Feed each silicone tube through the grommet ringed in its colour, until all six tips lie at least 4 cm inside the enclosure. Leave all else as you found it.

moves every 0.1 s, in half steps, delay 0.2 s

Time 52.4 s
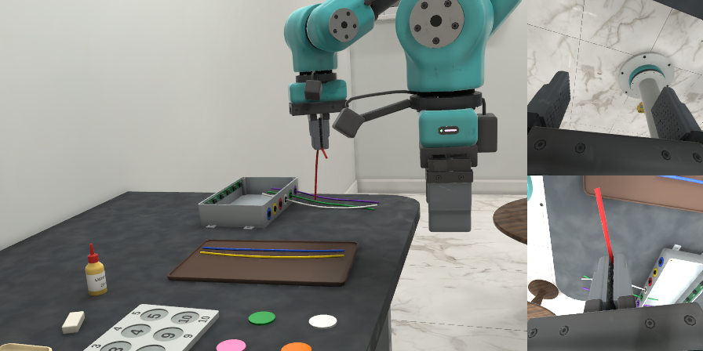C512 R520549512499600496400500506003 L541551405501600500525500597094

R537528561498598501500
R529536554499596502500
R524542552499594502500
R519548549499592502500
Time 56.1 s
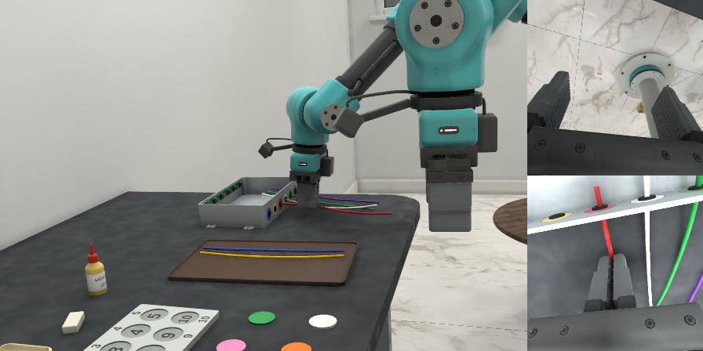C512 R514586550491600503535500594003 L541551405500600500525500597094

R472500510
R477500508
hold
hold
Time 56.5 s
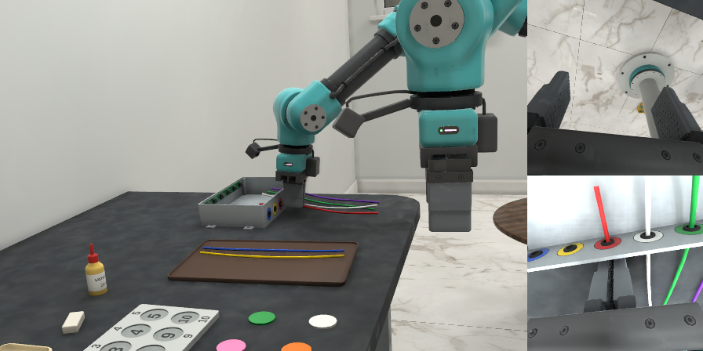C512 R506586553491600503535500594003 L541551405500600500525500597094

hold
hold
R498500501500498500513
hold
R500500500501500502500
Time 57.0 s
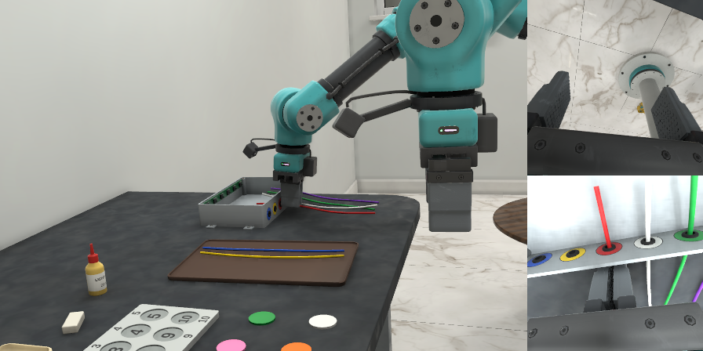C512 R506586553491600503535500594003 L541551405500600500525500597094

hold
hold
hold
hold
